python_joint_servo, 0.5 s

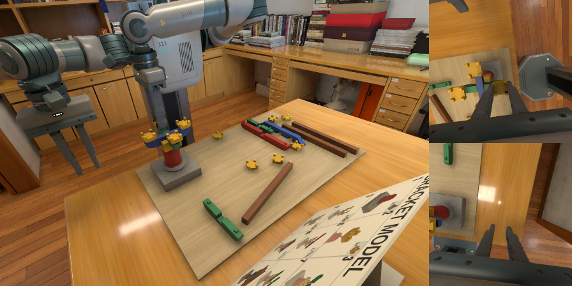R joints 114 75 -106 115 -82 94 -141, 487 -461 906, 0 0 -100, 0 -100 0, 30. L joints 107 -14 -92 87 106 -85 9, 431 -239 928, 0 0 -100, -100 2 0, 34. Torso joints 577. Base. Camera 1012 -413 1223, -70 45 -56, 58 81 -7
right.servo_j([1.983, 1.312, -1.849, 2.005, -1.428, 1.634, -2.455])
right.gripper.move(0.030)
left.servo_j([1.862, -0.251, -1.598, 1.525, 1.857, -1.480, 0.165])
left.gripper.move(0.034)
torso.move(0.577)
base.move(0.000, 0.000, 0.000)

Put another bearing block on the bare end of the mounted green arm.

left.servo_j([1.859, -0.252, -1.600, 1.522, 1.856, -1.480, 0.162])
left.gripper.move(0.049)
